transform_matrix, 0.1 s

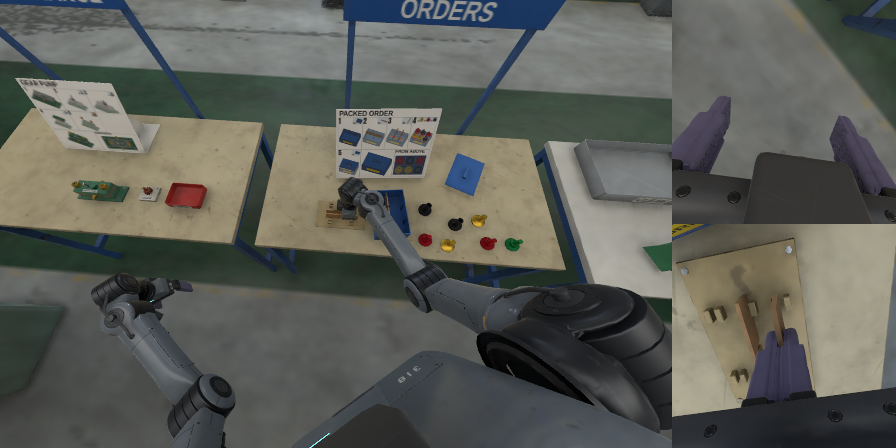R 494 -255 85, 1 0 -100, -82 58 -1, 3. L 527 418 135, 0 0 -100, 0 -100 0, 94. Base. Camera 208 -28 925, 31 -18 -93, -51 -86 0
right matrix: -0.576 -0.818 0.007 0.494 -0.818 0.576 -0.001 -0.255 -0.003 -0.006 -1.000 0.085; gripper: 0.003
left matrix: 1.000 0.000 0.000 0.527 0.000 -1.000 0.000 0.418 0.000 0.000 -1.000 0.135; gripper: 0.094
base: 0.000 0.000 0.000

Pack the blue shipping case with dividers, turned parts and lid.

right matrix: -0.557 -0.830 -0.004 0.475 -0.831 0.557 0.000 -0.285 0.002 0.003 -1.000 0.114; gripper: 0.000
